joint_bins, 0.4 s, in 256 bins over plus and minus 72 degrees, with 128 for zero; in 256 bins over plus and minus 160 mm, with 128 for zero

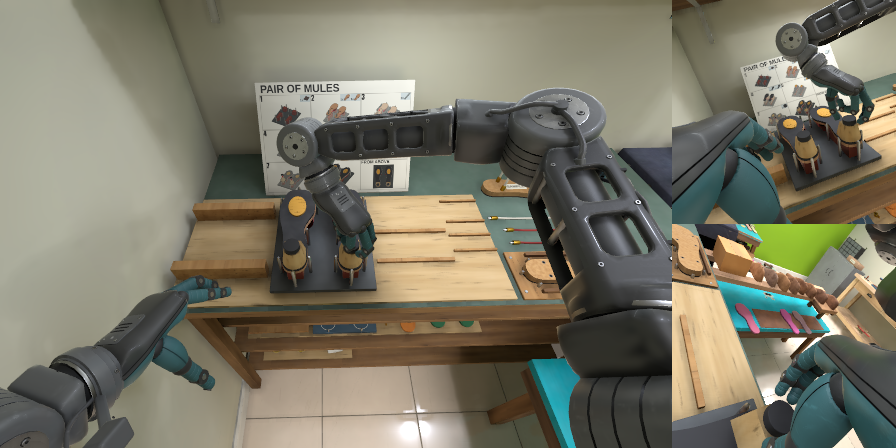R joints 106 54 -116 89 122 -109 -144, 446 -347 1020, -3 0 -100, -100 5 3, 42, tips 15 18 124, 24 75 125, 7 75 126, -10 40 66. L joints 36 7 -28 120 50 -93 19, 437 -51 1107, -14 -39 -91, -70 69 -18, 96, tips 15 12 123, 21 -106 124, 4 -106 125, -13 -107 122. Torso joints 363. Head -46 50. Camera 213 -56 1522, 44 -46 -77, -72 -69 0

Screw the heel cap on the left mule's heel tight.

128 128 128 128 128 128 128 82 128 132 128 128 122 128 128 122 128 128 128 128 128 128 128 128 128 128 128 255 128 128 128 128 128 128 128 128 128 128 128 128 128 128 128
